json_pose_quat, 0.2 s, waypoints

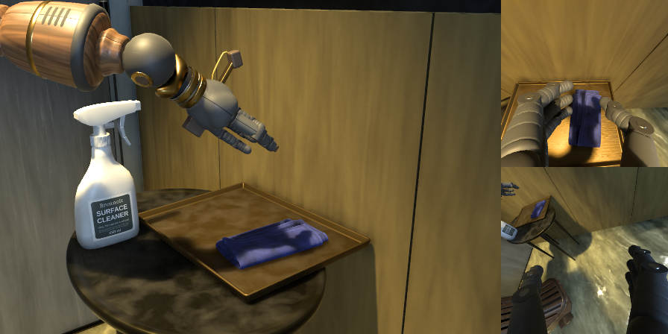R 535 -330 840, 33 71 -62, 73 -61 -31, 126, tips 0 -75 145, 23 74 147, 0 74 147, -23 74 147. L 560 490 831, 61 49 -62, 63 -77 0, 41, tips 0 33 145, 23 -26 147, 0 -26 147, -23 -26 147. Camera 676 -348 1063, -14 94 -32, 99 15 -1
{"right": {"position": [0.535, -0.330, 0.840], "rotation": [0.305, -0.839, -0.322, -0.315], "gripper": 0.126, "thumb": [0.000, -0.075, 0.145], "index": [0.023, 0.074, 0.147], "middle": [0.000, 0.074, 0.147], "ring": [-0.023, 0.074, 0.147]}, "left": {"position": [0.560, 0.490, 0.831], "rotation": [0.145, -0.848, -0.304, -0.411], "gripper": 0.041, "thumb": [0.000, 0.033, 0.145], "index": [0.023, -0.026, 0.147], "middle": [0.000, -0.026, 0.147], "ring": [-0.023, -0.026, 0.147]}}

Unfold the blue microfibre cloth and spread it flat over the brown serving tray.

{"right": {"position": [0.536, -0.330, 0.840]}, "left": {"position": [0.560, 0.490, 0.830], "rotation": [0.145, -0.848, -0.303, -0.410], "gripper": 0.035, "thumb": [0.000, 0.028, 0.143], "index": [0.023, -0.024, 0.146], "middle": [0.000, -0.024, 0.146], "ring": [-0.023, -0.024, 0.146]}}
